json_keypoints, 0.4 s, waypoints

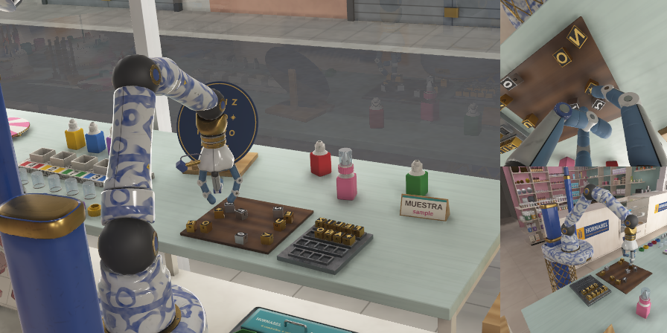R 554 64 61, 0 0 -100, 94 35 0, 36, tips 0 28 103, 20 11 147, -23 13 147. Base. Camera -1085 -830 938, 83 41 -39, 41 -91 -9
{"arm": {"points": [554.2, 64.1, 181.3, 527.7, 54.3, 61.4, 579.9, 73.7, 61.2], "thumb": [0.0, 28.3, 102.6], "index": [19.7, 11.2, 146.8], "middle": [-23.3, 12.9, 146.7]}, "base": [0.0, 0.0, 0.000]}

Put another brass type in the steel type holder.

{"arm": {"points": [555.5, 73.9, 176.4, 530.2, 62.9, 56.4, 580.5, 86.0, 56.4], "thumb": [0.0, 28.4, 101.9], "index": [19.9, 10.6, 146.7], "middle": [-23.4, 12.6, 146.9]}}
